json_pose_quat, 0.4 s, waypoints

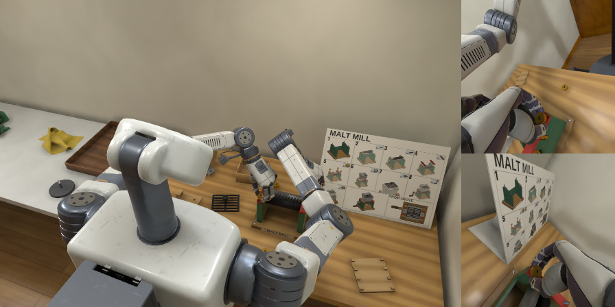R 656 -186 874, 3 0 -100, 22 -98 0, 17, tips 14 30 124, 24 62 126, 6 63 125, -10 43 56, -22 42 51. L 551 -41 874, 4 -1 -100, 46 89 1, 17, tips 15 -29 124, 23 -62 125, 7 -61 125, -11 -43 56, -22 -42 51. Base. Camera -289 -301 1780, 71 31 -63, 38 -92 -3
{"right": {"position": [0.656, -0.186, 0.874], "rotation": [0.001, 0.994, 0.111, 0.013], "gripper": 0.017, "thumb": [0.014, 0.030, 0.124], "index": [0.024, 0.062, 0.126], "middle": [0.006, 0.063, 0.125], "ring": [-0.010, 0.043, 0.056], "little": [-0.022, 0.042, 0.051]}, "left": {"position": [0.551, -0.041, 0.874], "rotation": [0.023, 0.237, 0.971, -0.001], "gripper": 0.017, "thumb": [0.015, -0.029, 0.124], "index": [0.023, -0.062, 0.125], "middle": [0.007, -0.061, 0.125], "ring": [-0.011, -0.043, 0.056], "little": [-0.022, -0.042, 0.051]}, "base": [0.000, 0.000, 0.000]}

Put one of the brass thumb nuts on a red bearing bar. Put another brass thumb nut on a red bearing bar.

{"right": {"position": [0.658, -0.186, 0.873], "rotation": [0.001, 1.000, 0.017, 0.009], "gripper": 0.002, "thumb": [0.017, 0.050, 0.118], "index": [0.022, 0.050, 0.122], "middle": [0.006, 0.054, 0.122], "ring": [-0.010, 0.043, 0.055], "little": [-0.021, 0.041, 0.052]}, "left": {"position": [0.552, -0.041, 0.872], "rotation": [0.022, 0.325, 0.945, 0.001], "gripper": 0.003, "thumb": [0.016, -0.049, 0.118], "index": [0.022, -0.054, 0.123], "middle": [0.006, -0.051, 0.121], "ring": [-0.011, -0.043, 0.055]}, "base": [0.000, 0.000, 0.001]}
